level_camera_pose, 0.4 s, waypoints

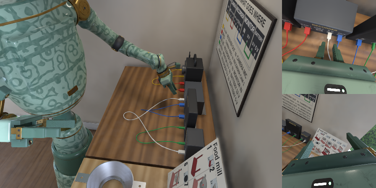R -200 354 324, 99 9 4, 9 -62 -78, 110. L 171 684 892, 49 87 -9, -17 0 -99, 25. Base. Camera 1632, -2 62 79, 100 3 0
R450589331599509504509438422110 L543671473549587491483500401025 B500500500

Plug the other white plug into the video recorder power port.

L531659475546588492484499401025
